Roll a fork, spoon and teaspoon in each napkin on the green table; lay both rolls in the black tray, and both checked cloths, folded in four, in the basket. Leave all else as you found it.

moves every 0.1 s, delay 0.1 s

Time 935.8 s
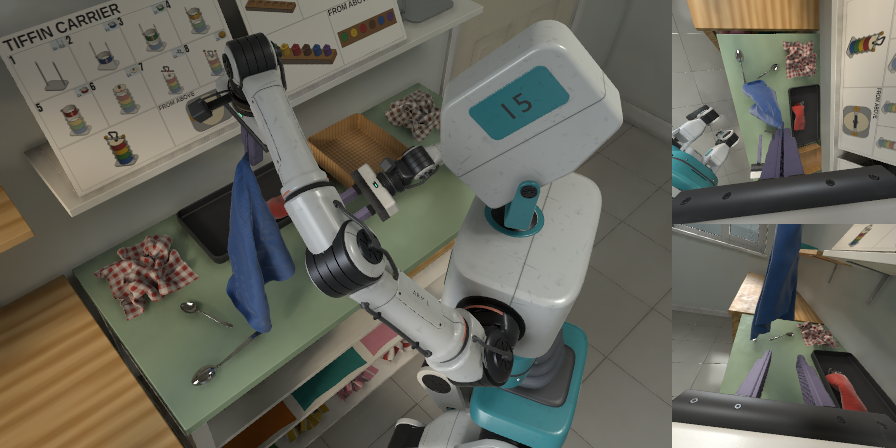C548 R496748471418542462454489588046e606741544 L469673446490594532435469570002e508649370

hold
hold
hold
hold
hold
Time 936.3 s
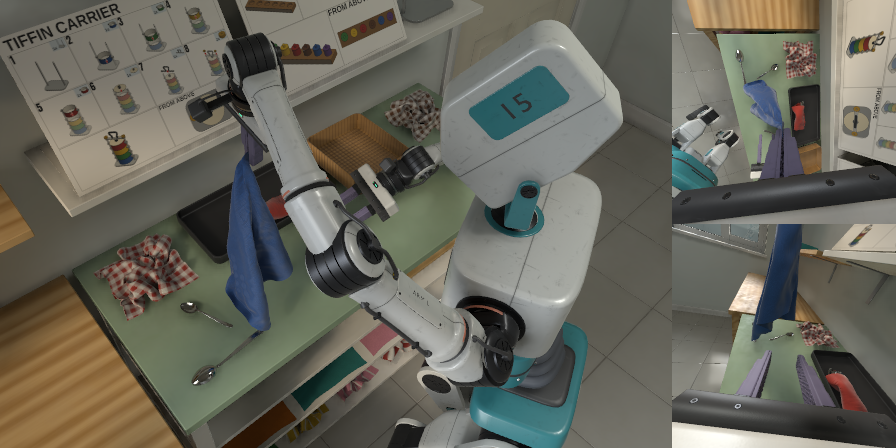C548 R496748471418542462454489588046e606741544 L469673446490594532435469570002e508649370

hold
hold
hold
hold
hold
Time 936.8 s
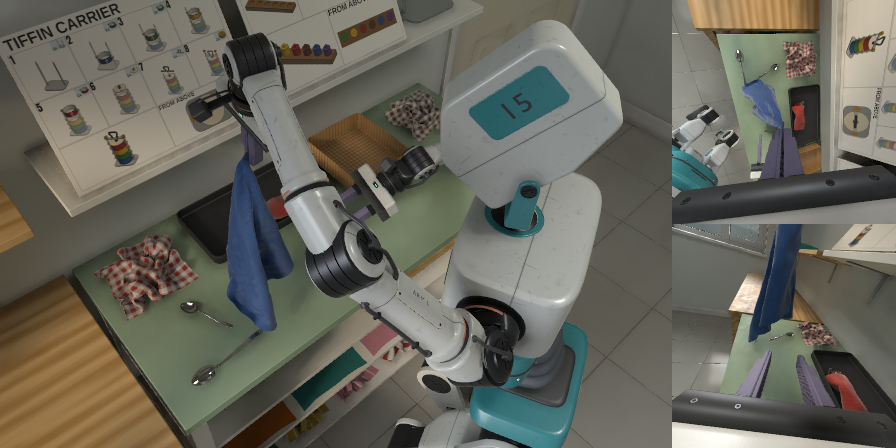C548 R496748471418542462454489588046e606741544 L469673446490594532435469570002e508649370

hold
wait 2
L500500500500501500500
L500500500500503500500
L500500500500504501500
L500500500500504502500
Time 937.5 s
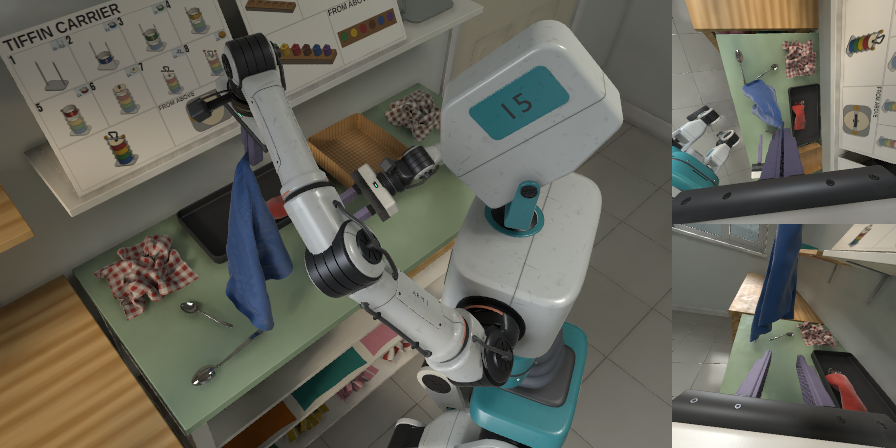C548 R496748471418542462454489588046e606741544 L469673446490594532437469571002e508649370

L500500500499505502500
L500500500499506502500
L500500501499507502500
L499500500499508503500
L499500500499509503500
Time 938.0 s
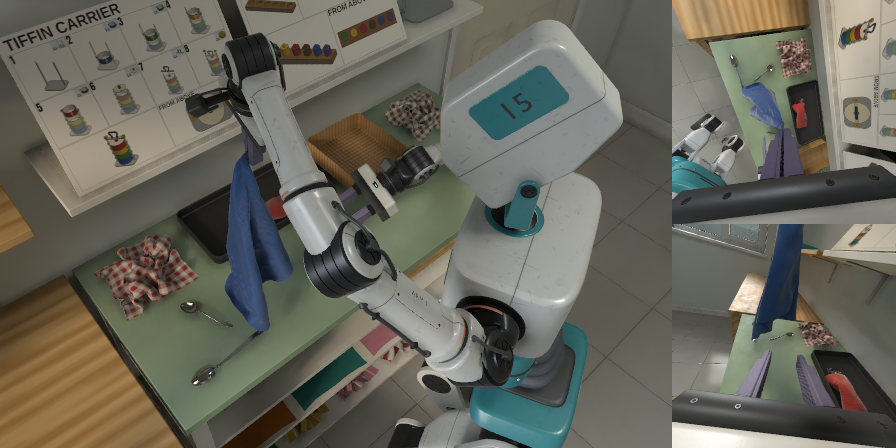C548 R496748471418542462454489588046e606741544 L469673447490594532446468578002e507650370

L500500501499510503500
L500500501499511504500
L500500501499512504500
L500500500499512504500
L499500500498513505500e502499501
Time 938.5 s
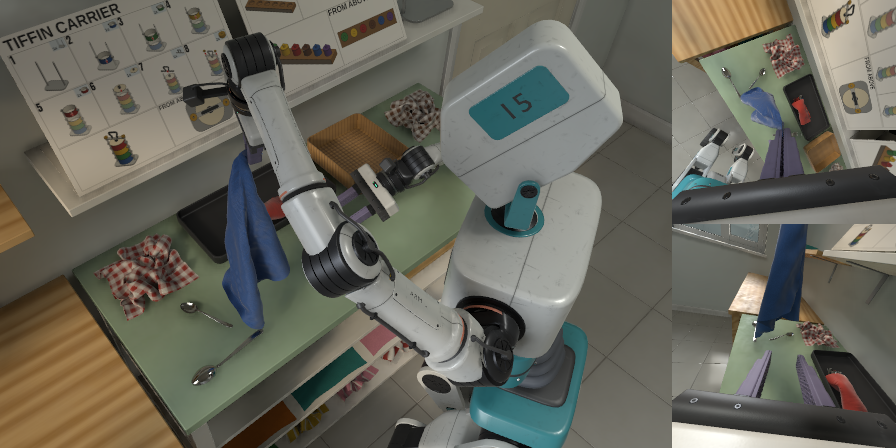C548 R496748471418542462454489588046e606741544 L468673447490594532465466587002e507650370

L499500500498513505500
L500499501499513504500
L500500501499513504500
L499500500499513505500
L500500500499513505500
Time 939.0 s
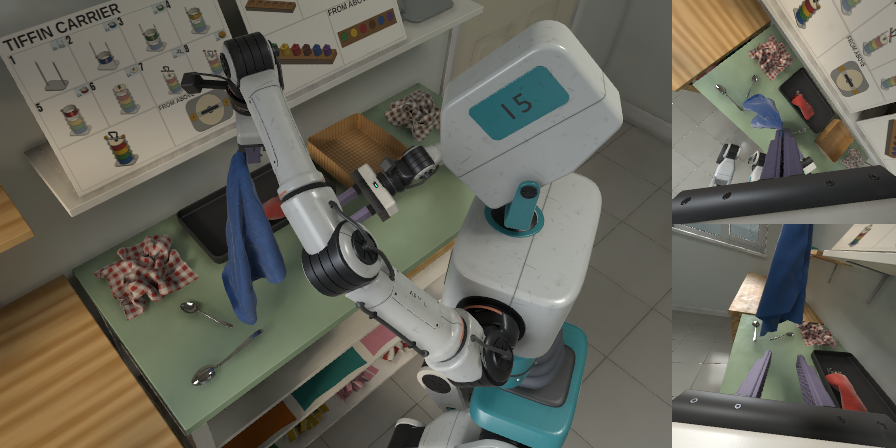C548 R496748471418542462454489588046e606741544 L468673447490594532490467594002e507650371

L500500501498513504500
L500500501498513504500
L500500501499513505500
L499500499499513505500
L499500500499513504500
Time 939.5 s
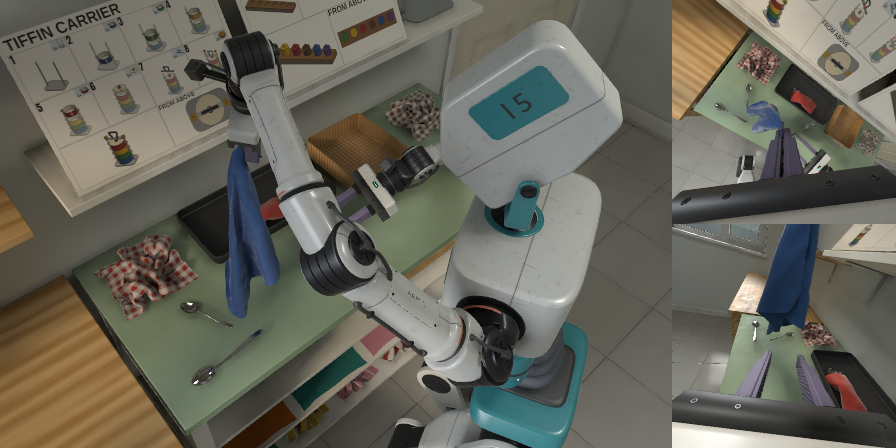C548 R496748471418542462454489588046e606741544 L468673447490594532517470594002e506651371

L500500501498513504500
L500500501498513504500
L500500500499513505500
L499500500499513505500
L499500500499513504500
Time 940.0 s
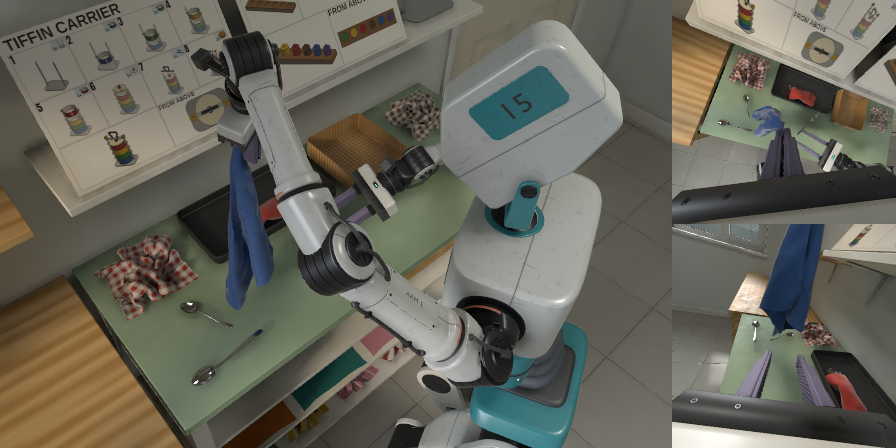C548 R496748471418542462454489588046e606741544 L468673448490594532542475587002e505652372

L500500501498513504500
L500500501498513505500
L500500501499513505500
L499500500499513504500
L499500500499513504500
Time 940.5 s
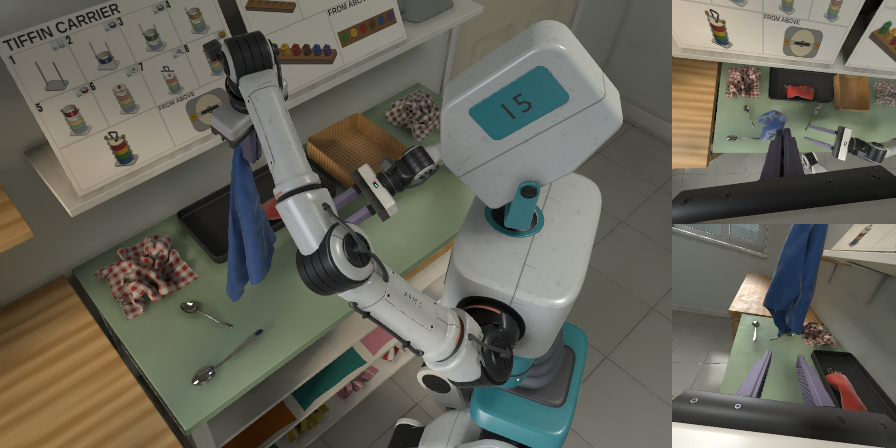C548 R496748471418542462454489588046e606741544 L468673448490594532565482574002e504653372

L500500501498513504500
L500500500498512505500
L500500500499512505500
L499499500499512504500
L499500500499511503500
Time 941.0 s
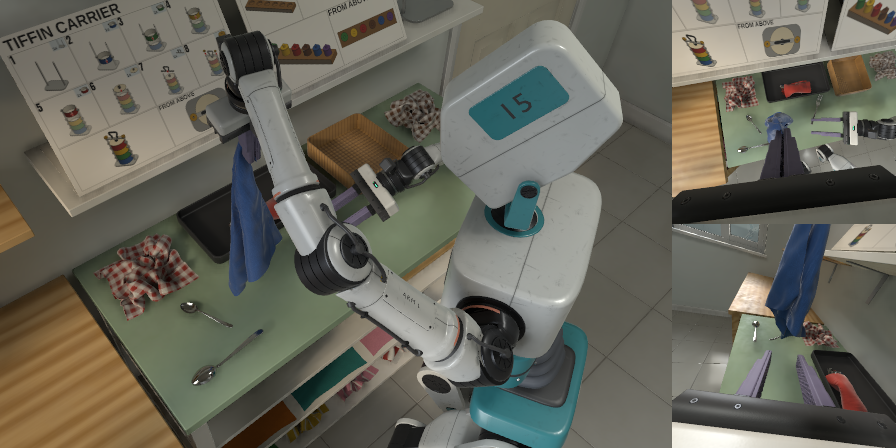C548 R496748471418542462454489588046e606741544 L467673448489594532582490557002e504653373

L500500501499511503500
L500500501499510504500
L500500501499508503500
L500500500499507502500
L499500500499506502500
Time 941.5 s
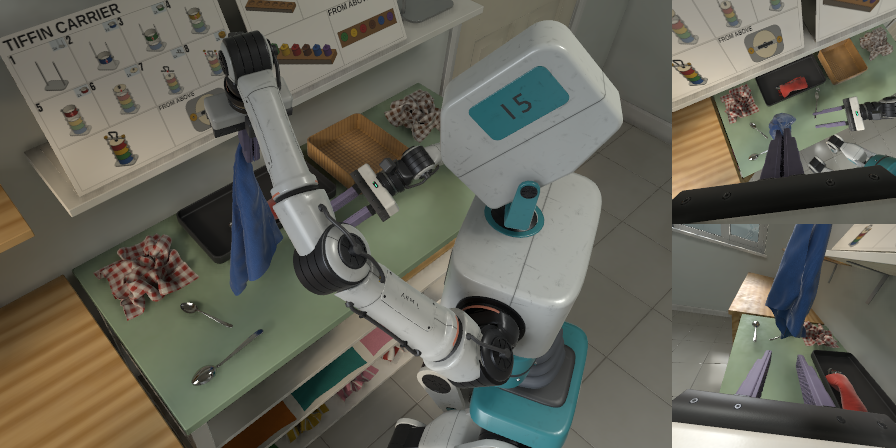C548 R496748471418542462454489588046e606741544 L467673448490594532592496540002e504654374

L499500500499506502500
L500500500500505502500
L501500500500504502500
L500500500500503501500
hold
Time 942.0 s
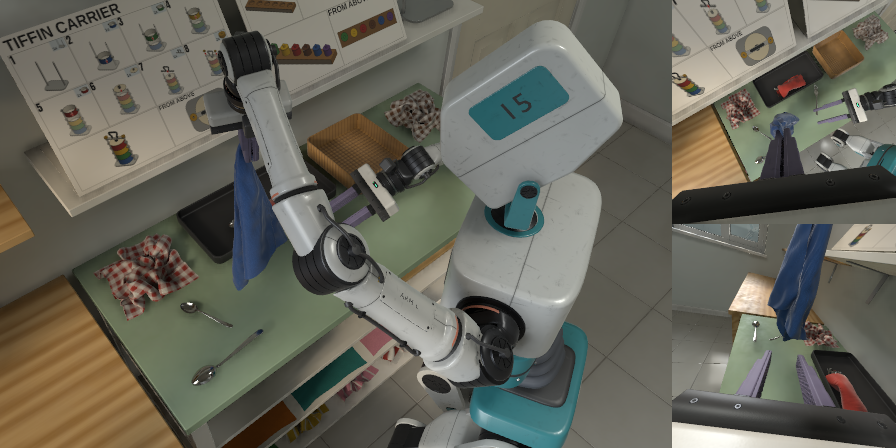C548 R496748471418542462454489588046e606741544 L467673448490594532595500530002e503654374

L500500500500501500500
hold
hold
hold
hold
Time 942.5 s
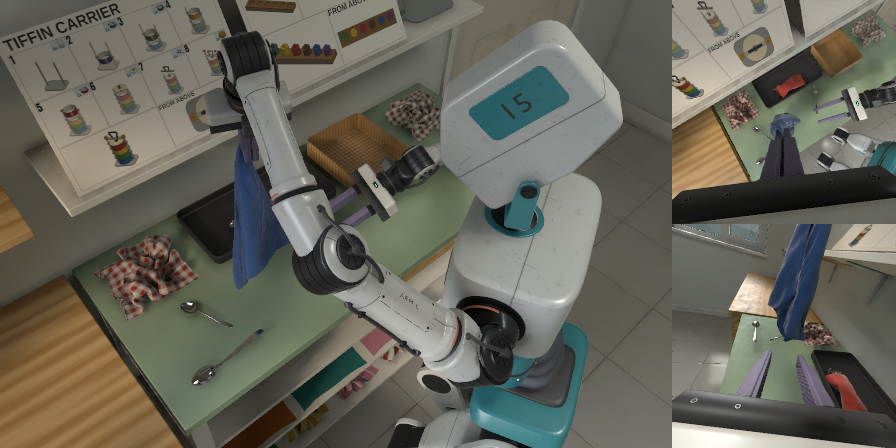C548 R496748471418542462454489588046e606741544 L467673448490594532596500529002e503654374

hold
hold
hold
hold
hold
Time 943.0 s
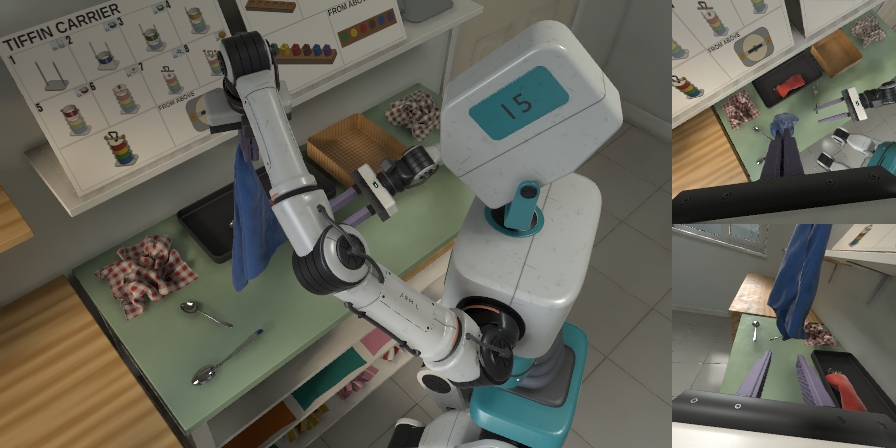C548 R496748471418542462454489588046e606741544 L467673448490594532596500529002e503654374

R503500503500500499500 L501500501
R505500506 L503499501
R509499512501500499500e514485508 L505498501
R513500516502500498497 L506498500
R517499521502500498500 L508498501
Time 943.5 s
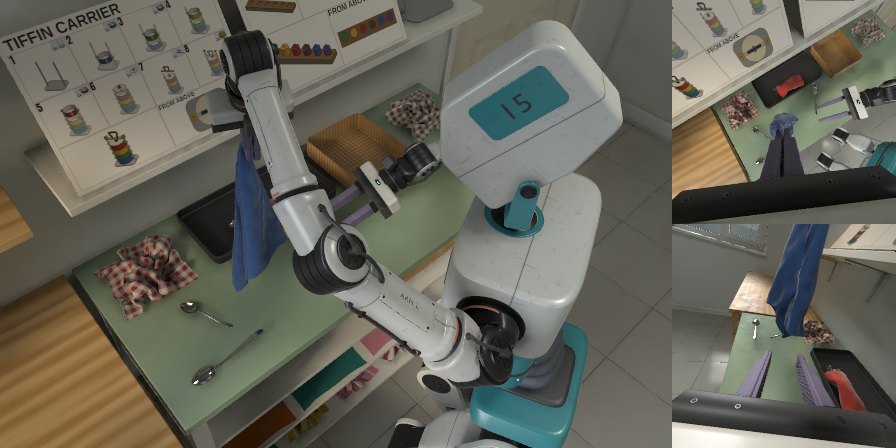C548 R498748473418544462453489588046e609737546 L468673449490594532596500529002e504654374

R519499526502500498500 L509497501e504495497
R521499528502500497500 L510497501
R522499528503499497500 L512497501
R522499528503499497500 L513498502
R522499529502500497500 L514498503
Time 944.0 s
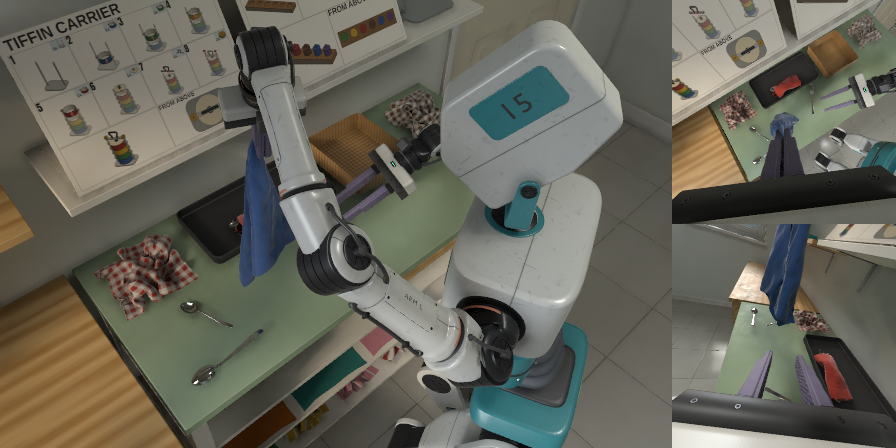C548 R509747487421549464453487587043e627722549 L473671449490594532596500529002e505652372

R521499528503500497497 L516498505
R520499526504499497500 L519499506
R518500522505497497500 L521500507
R515500519507496497500 L522500507
R512500515509495497500 L523500508
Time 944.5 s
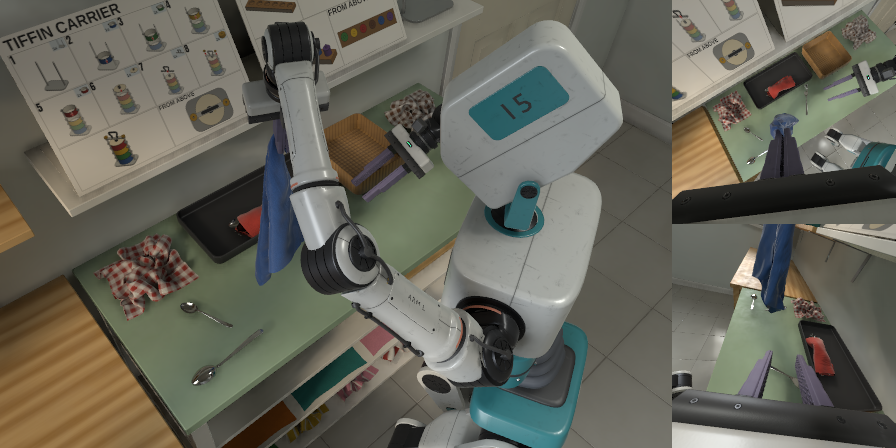C548 R520747502424556466450484585040e643705546 L483671452490594532596501529002e507651371

R510500512510494497500 L523500508
R508500511510493497500 L523499508
R508501511511492497500 L523499507
R508501510511492497500 L524500507
R507500510511492498500 L524501508
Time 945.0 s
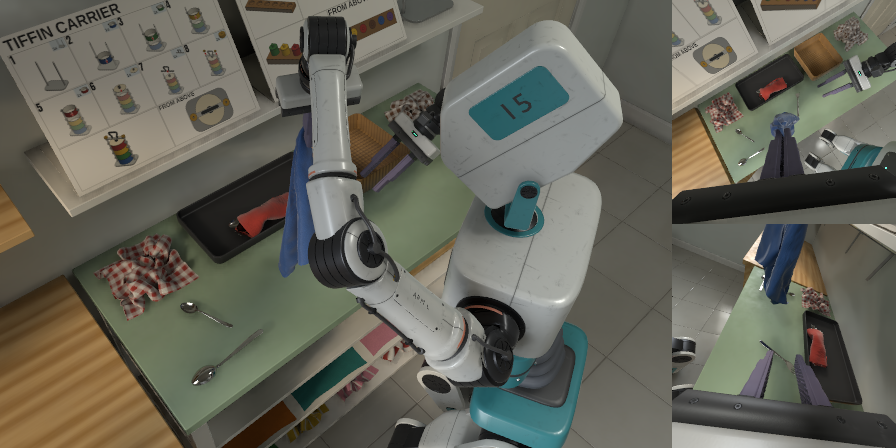C548 R526747509431566469439472574040e646702545 L495670456490594532596501529002e509648372

R507500509511492498500 L523500508
R507500510511493497500 L523500508
R507500510511493497500 L523500508
R507500510511492497500 L523500508
R506500508510493497500 L523500508
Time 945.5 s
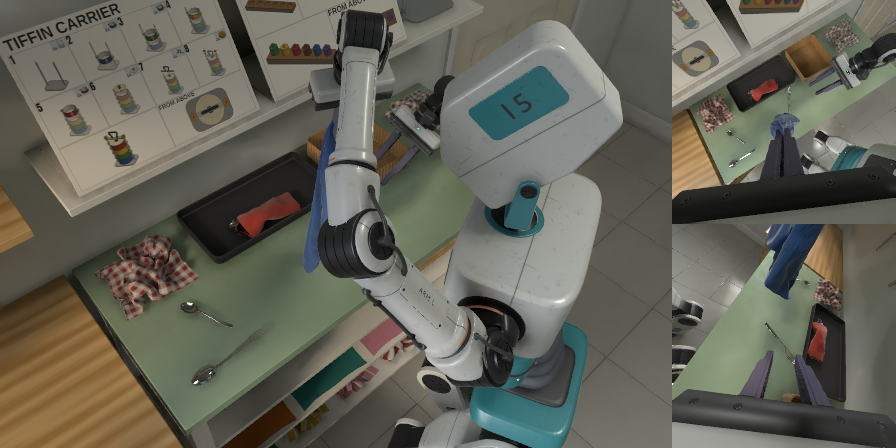C548 R530747514439575474428461557040e645703546 L508671460490594532596500529002e512646374

R505500506509494498500 L523500508e510493505
R503500504508494498500 L521502507
R502501502507495497500 L518504506
R501501500505496497500 L514508505
R500500498504496497500 L511511504
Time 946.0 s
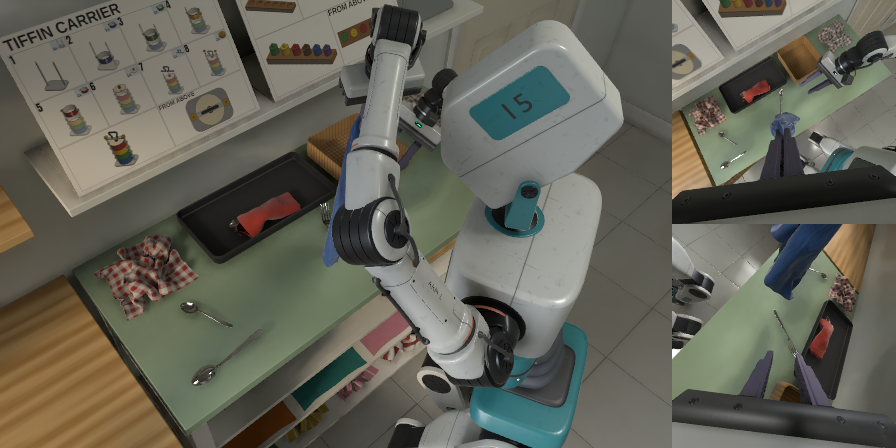C548 R532747517446582480420457541040e641706547 L520672464490594532596501529002e517643377

R499500497504496497500 L507514503
R499501497504496497500 L503517502
R499501498505496497500 L498519501
R500501497505496498500 L494520501
R500501497504497498500 L489521501
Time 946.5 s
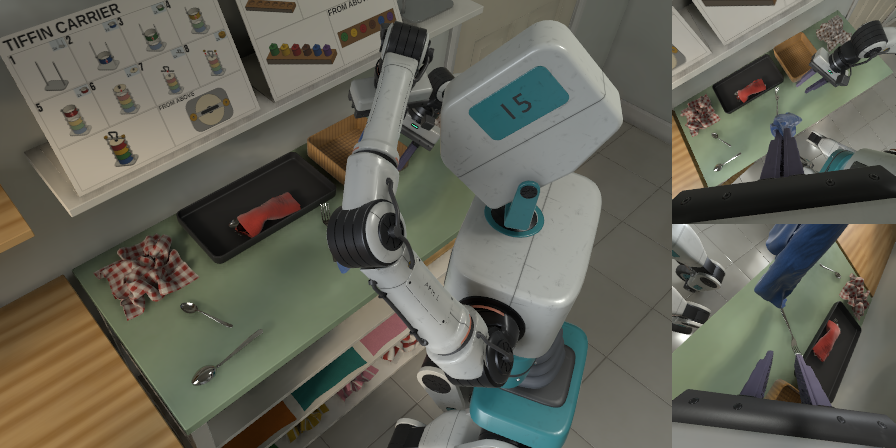C548 R532747516452586483414459531040e633712550 L523680466490594532596500529002e514644376

R500501497504497497500 L486521500
R499501498504496497500 L483520499
R499500498504496497497 L481520499
R499500497504496497500 L480521500
R499500498504496497500 L480521500
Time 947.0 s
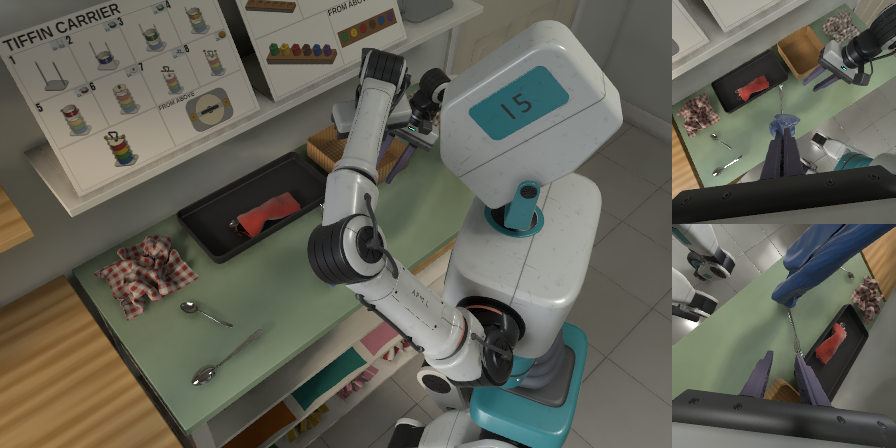C548 R532748515458590487411461522040e625716551 L515691466490594532596500529002e508649373

R499501498504496497500 L480521499e491508495
R500501497504497497500 L480521499
R500500497504497497500 L481521500
R499500498504496498500 L480521500
R499501498504496498500 L480521499
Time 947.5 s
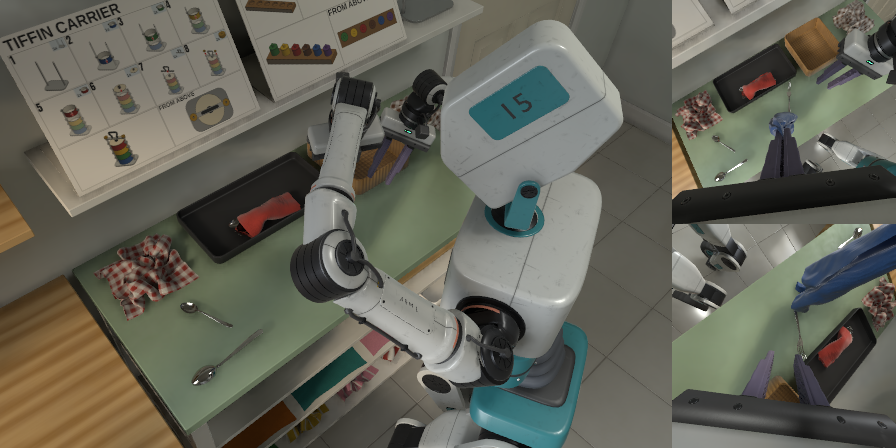C548 R532748513463593491407465513037e616718551 L504703466490594532596500529002e502655371

R500501498504496497500 L481521499
R499500497504497497500 L480520500
R498500496503497498500 L480521500
R498501495502498498500 L480520500500501501500
R497501495502498499500 L481520499
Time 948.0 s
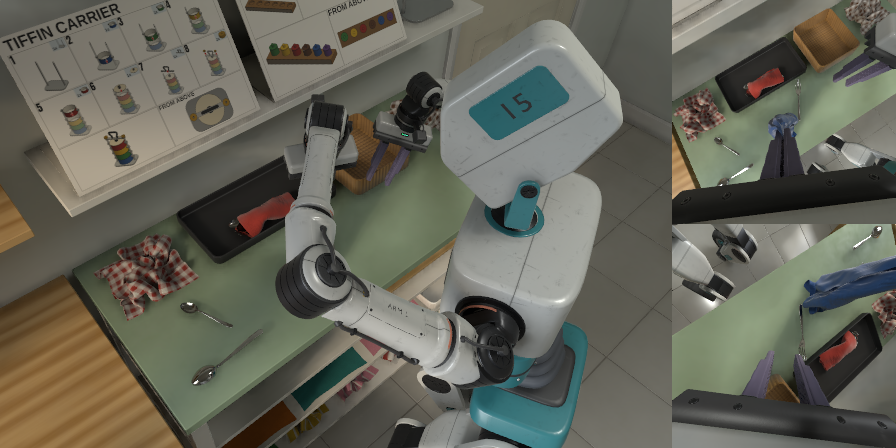C548 R531748512468595495405468504037e609719551 L493715465490594532596500529002e497662369

R496501494 L480521499500503501500
R496501492 L480521500500505502500
R496501492 L480521500499506503500
R496501493 L480520500499507503500
R495501493 L479520500499507503500
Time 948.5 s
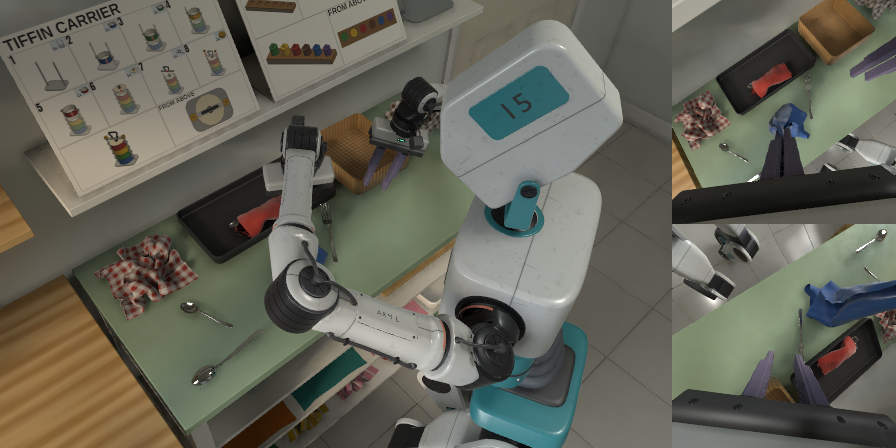C548 R529749508469595496405469502037e603720550 L482727465490594532598503522002e492669369

R495501492 L479520500499508503500e495510501
R495501492 L480520500499508503500
R495501492 L480520500499508503500
R495501493e491496498 L479521500500508503500
R495501493e493494499 L480521500500508503500
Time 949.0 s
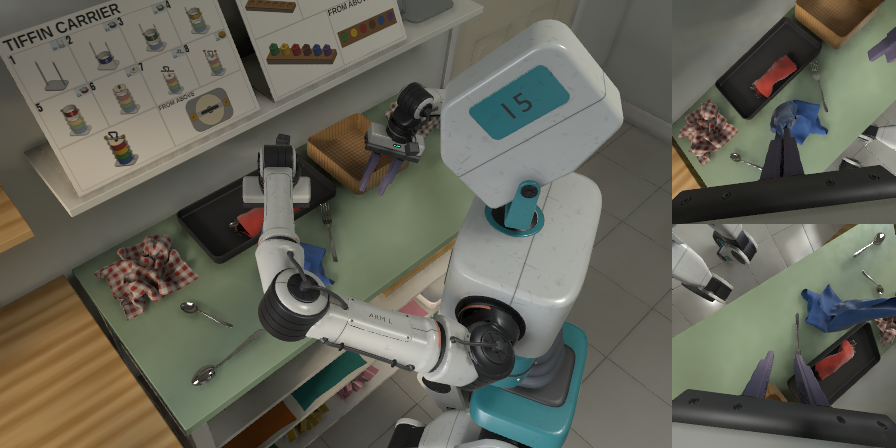C548 R526749504469595497405469502037e598720549 L471738465490594532599509507002e489676370

R496502492e495494500 L480520499499508503500
R496502492e495495500 L480519500499509503500
R496501492 L480520500499509503500
R495501493 L480520500499508503500
R495501493 L480520500499509504500
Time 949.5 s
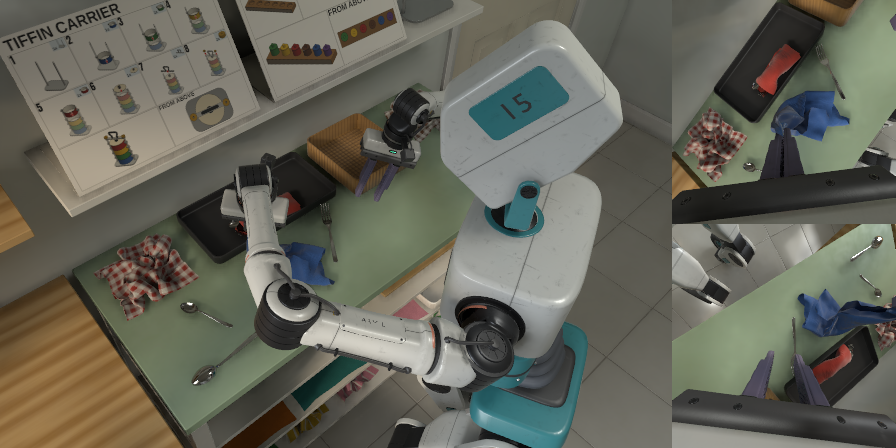C548 R524750500469595496405469502037e594718549 L460749465490594532599513490002e486684371

R495501493 L481519500499510504500
R495501492 L482518500499510504500
R496501492 L482516500499511504500
R496501492 L482515500499512504500
R495501492 L483515500499512504500
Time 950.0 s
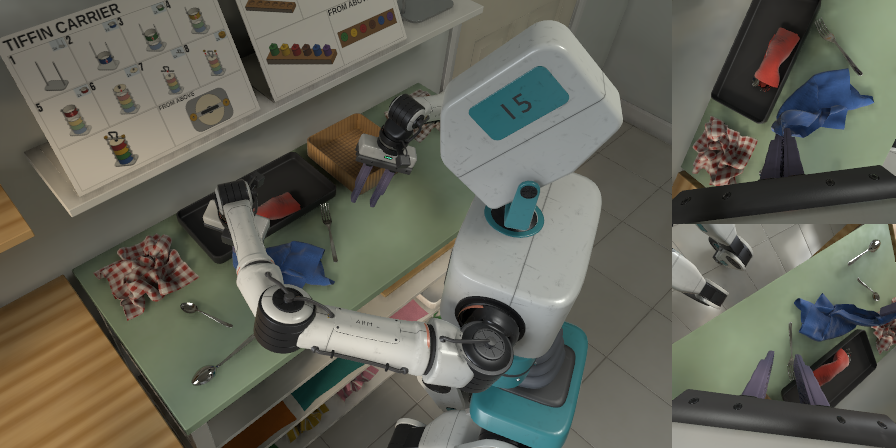C548 R521751496469595496405469502037e589719547 L449759465490594532594520471002e485691374

R495501493 L484515500499513505500
R495501493e493495498 L484514500499513505500
R496501493e495491499 L483514500498513505500
R496501492e495493499 L483514500498513505500
R496502492e493497497 L484514500499513505500
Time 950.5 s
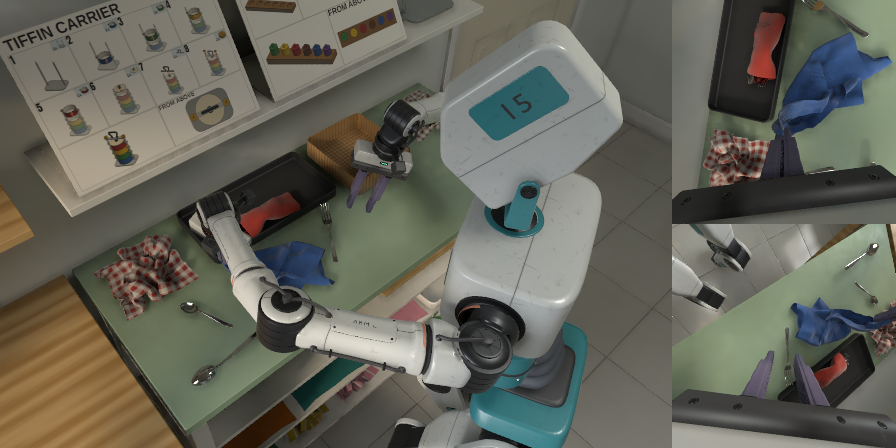C548 R519751492469595497405469502037e584717546 L440768465490594532582526449002e485698379

R495501493 L484514500499512504500
R496501494 L486511501499510504500
R497501495 L489510500499508504500
R498500496 L492506500499506503500
L495504499500504501500
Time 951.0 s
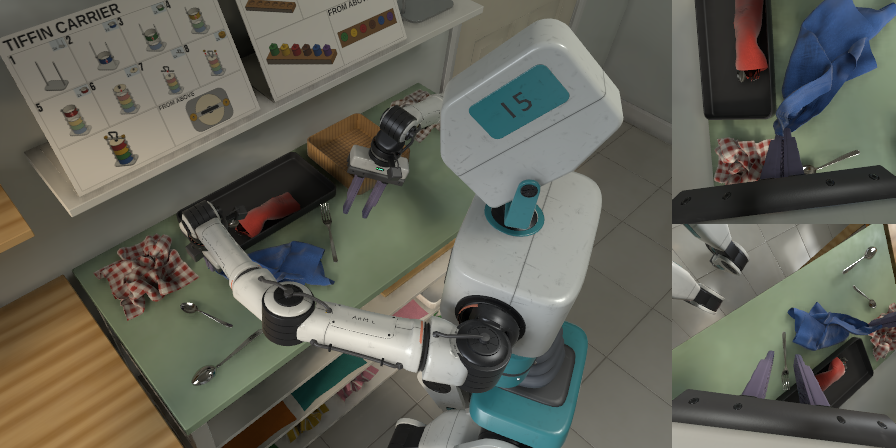C548 R516752488469595496405469502037e581716544 L432774465490594532568530433002e485704385

R499500500 L498502500
hold
hold
hold
R499501499500502499500 L500499500
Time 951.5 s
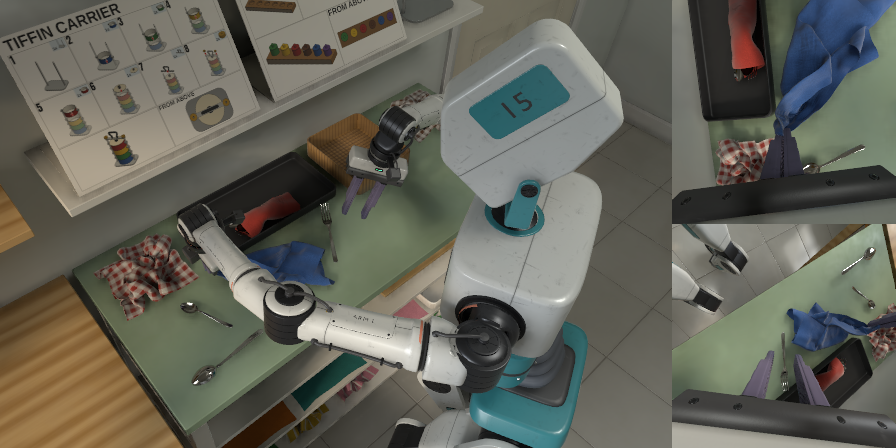C548 R516752487469595496405469502037e580716544 L431776465490594532565531430002e486705386

R496502497499504498500 L500498500
R492504496499507498500 L499497499
R490506495498511497497 L499497498
R487507493497513496500e483495491 L498496498
R484508492497515496500e482491490 L498495498
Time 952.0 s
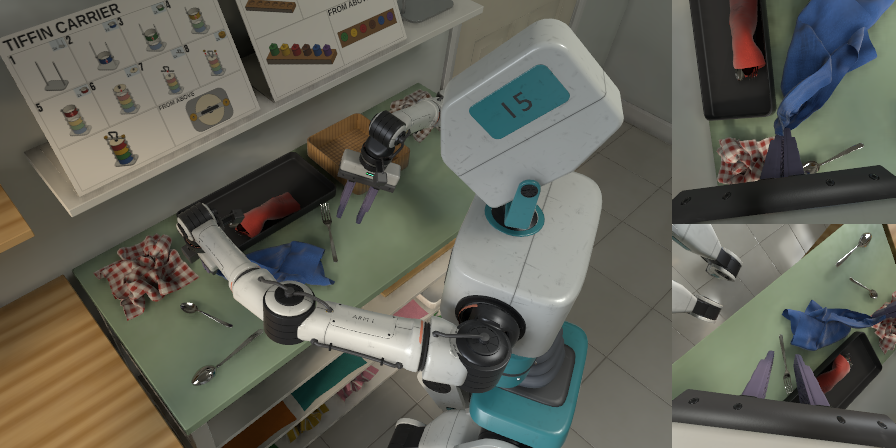C548 R512754485473596498405474515036e575717542 L431774465490594532565531430002e486704386

R483508492497516496500e481495488 L498494498
R484508491497516496500e481497487 L498493497
R484509491497516495500e481500486 L498494497
R484508491497516495497e482503485 L498493498
R484508492497516496500 L498493497
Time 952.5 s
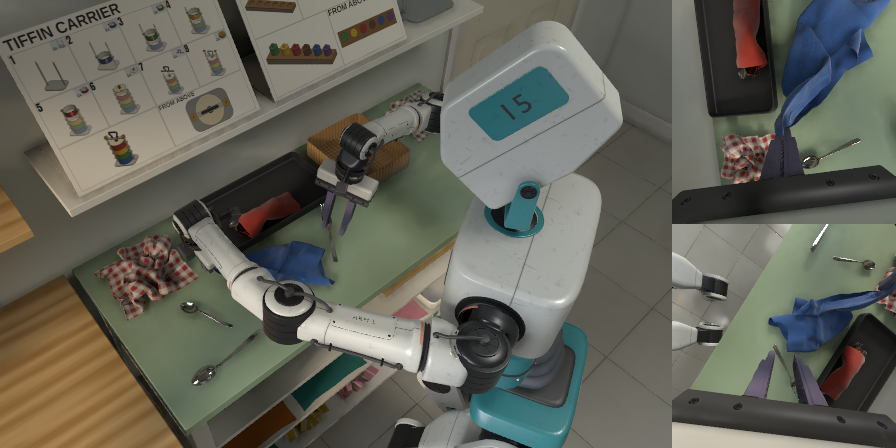C548 R503759481482598499412484545031e565714535 L430771463490594532565531430002e486703385

R485509492497516497500 L498493497
R487510493498514497500 L498493497
R488510494499512497500 L497493497
R490511495499511497500 L498494497
R492512495499510497500 L498494498
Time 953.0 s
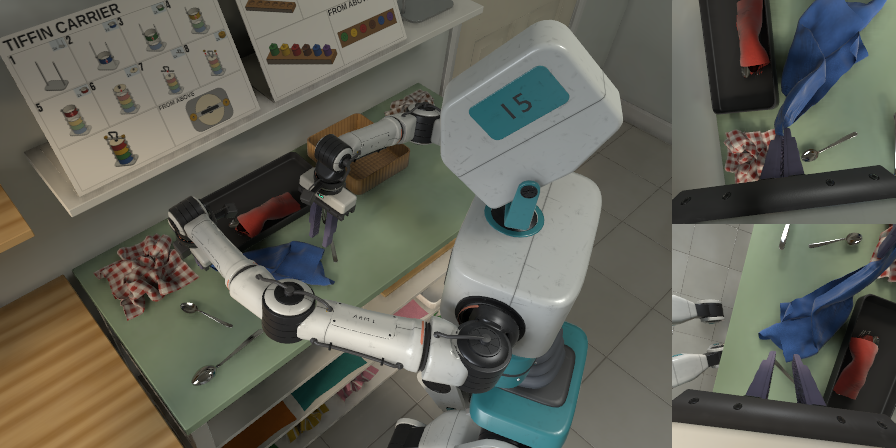C548 R496764477489599499427493567031e557716527 L428767462490594532565531430002e485701385

R492512496500509497500 L498493498
R492512496500509498500 L498493498
R493512496500509498500 L498493497
R493512496500509497500 L498493497
R493512496500509497500 L498494498
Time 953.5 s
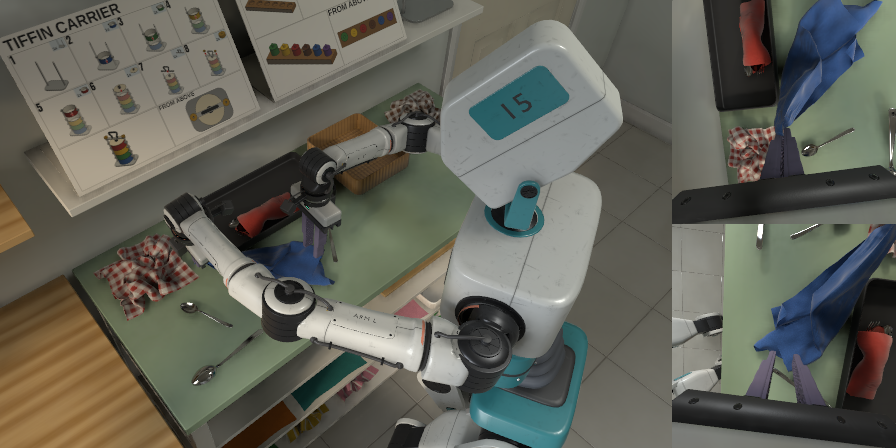C548 R491771474495600500440497580031e552718522 L427763460490594532565531430002e486700384

R493511496500509498500 L498495498
R494510497500508498500 L499495499
R495508497500506498500 L499496499
R497506498500504499500 L499498499
R498504498499503500500 L499499499
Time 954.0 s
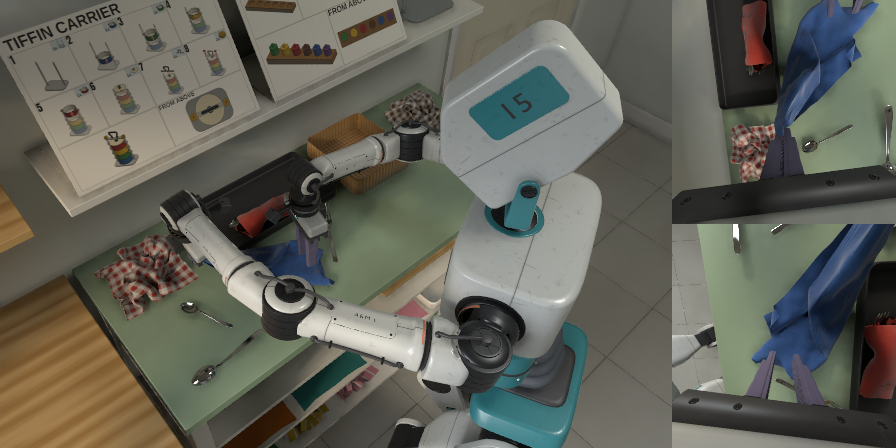C548 R488776473500600500452500588031e549720516 L426761460490594532565531430002e486699384

hold
hold
hold
hold
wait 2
R499502500500501500500
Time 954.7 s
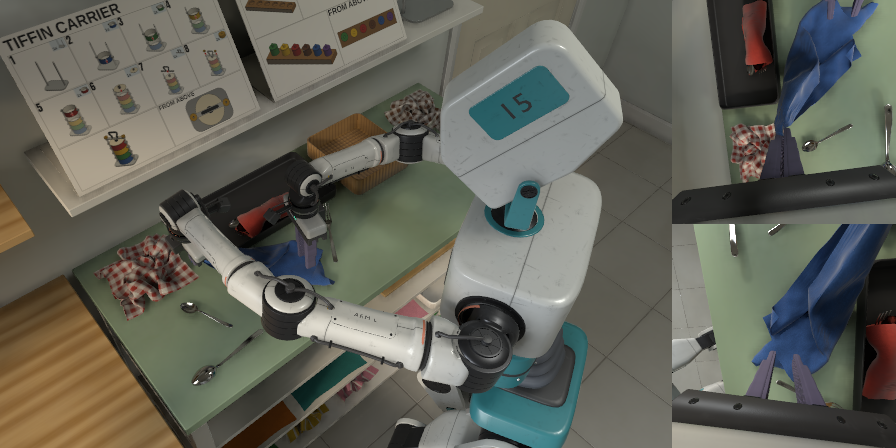C548 R488777472500600500453500588031e549721515 L426761459490594532565531430002e486698384

R498505499
R498508498500502500500
R498510498501502500500
R497512499501502500500
R497512498500502500500
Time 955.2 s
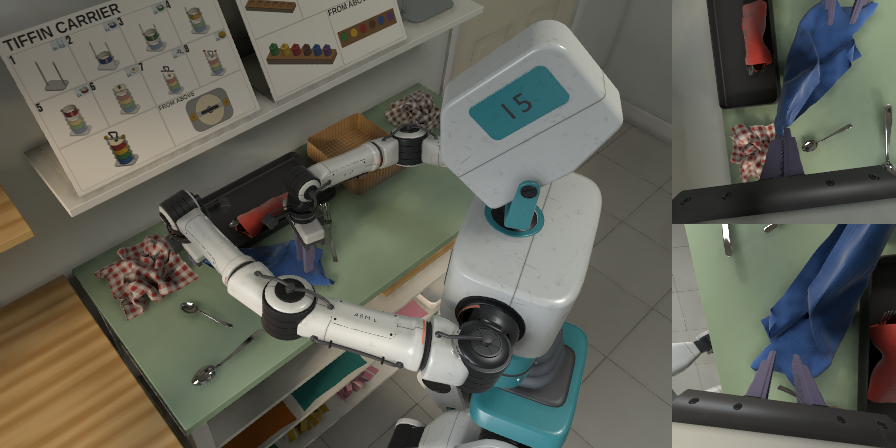C548 R487781472500600500456500590031e548722514 L426761459490594532565531430002e486698384

R498511498500502500500
R498510499
R499510500
R500509500
R500506500
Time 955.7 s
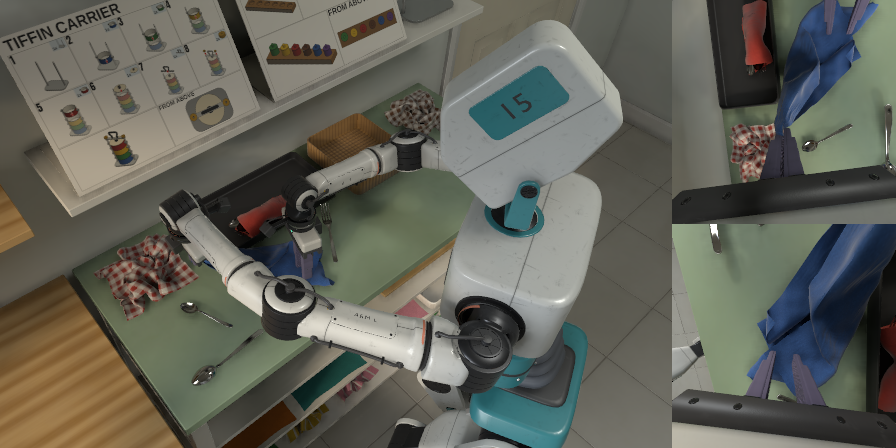C548 R486787471500600500458500591031e548725513 L426761459490594532565531430002e486698384

R500504500
hold
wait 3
R500501500
hold
R500502500
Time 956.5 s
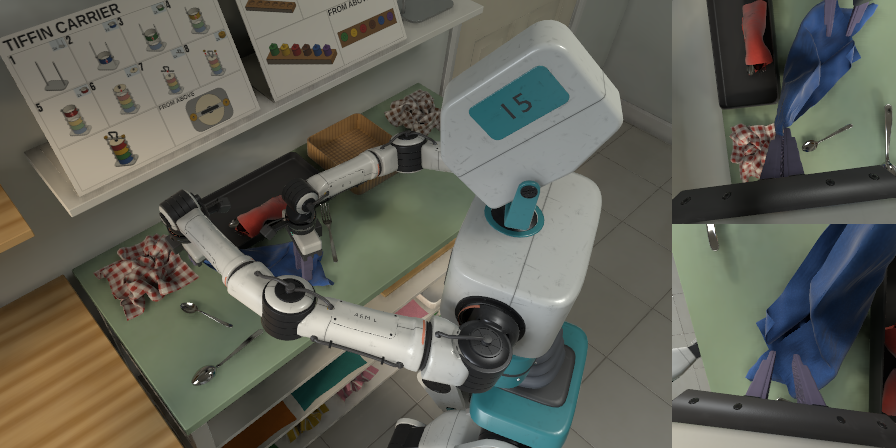C548 R486788471500600500458500591031e548726513 L426761459490594532565531430002e486698384

hold
hold
R500502500
hold
hold
L500500500
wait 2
R500502500499500500496
hold
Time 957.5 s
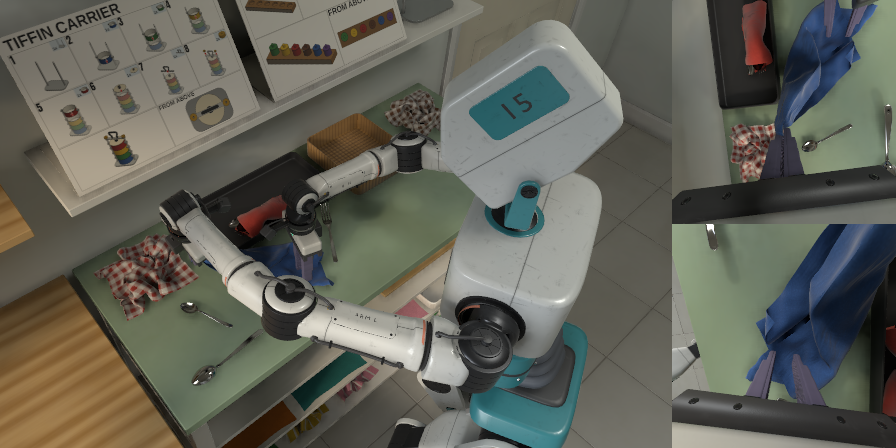C548 R486789471500600500458500591031e548726512 L426761459490594532565531430002e486698384

R500502500500501500500
hold
hold
R500503501
R500503500500500500495
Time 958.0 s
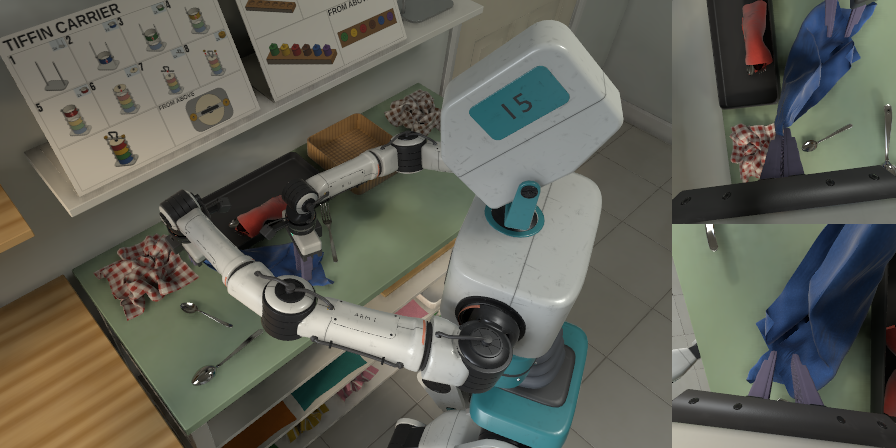C548 R486789471500600500459500591027e548726513 L426760459490594532565531430002e486698384

hold
R500503501500500500496
hold
R500503501500500500494
hold
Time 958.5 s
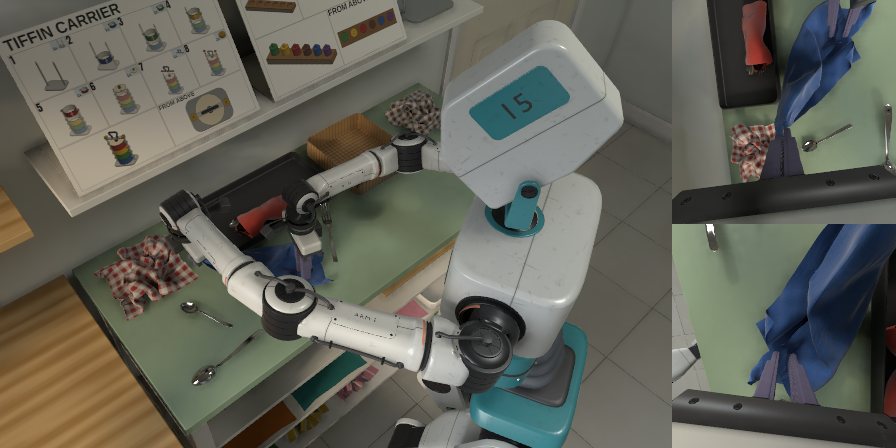C548 R486789471500600500458500591013e548726513 L426760459490594532565531430002e486698384

R501504501500500500497
hold
hold
hold
R500503501500500499497
hold
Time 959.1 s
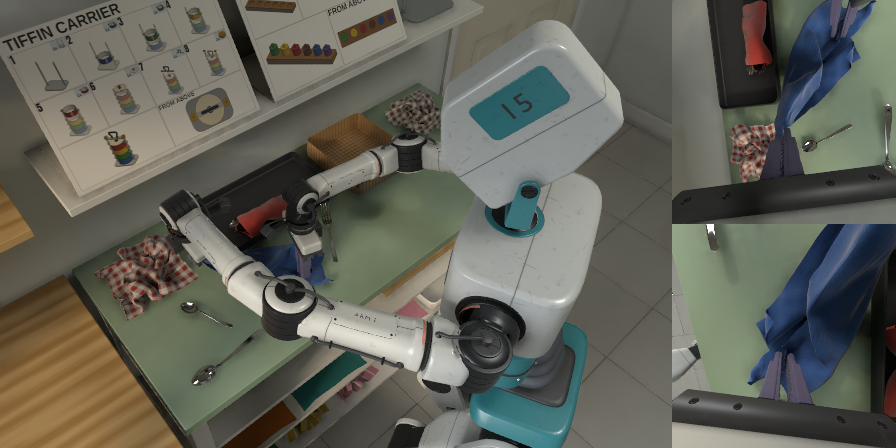C548 R486789471500600500458500591010e548726513 L426760459490594532565531430002e486698384

R500503500501500500504
hold
R500502501500500500495
hold
hold
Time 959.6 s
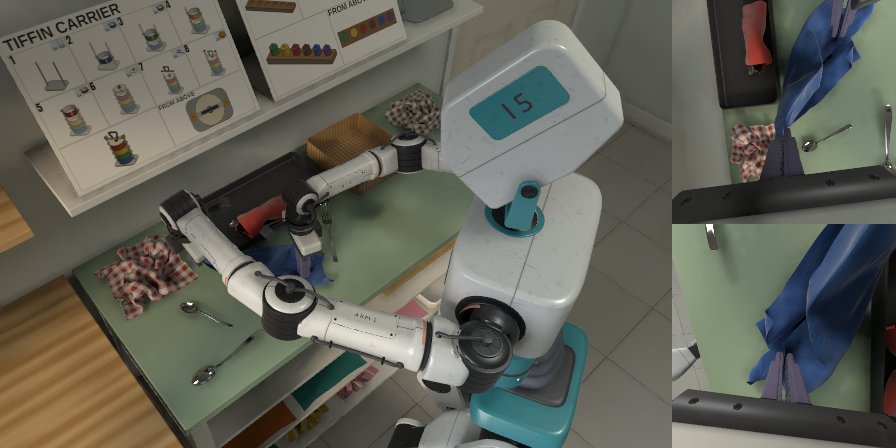C548 R486789471500600500458500591006e548726512 L426760459490594532565531430002e486698384

R500501500
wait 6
R501500500
R501498500
R501494501
R500491501
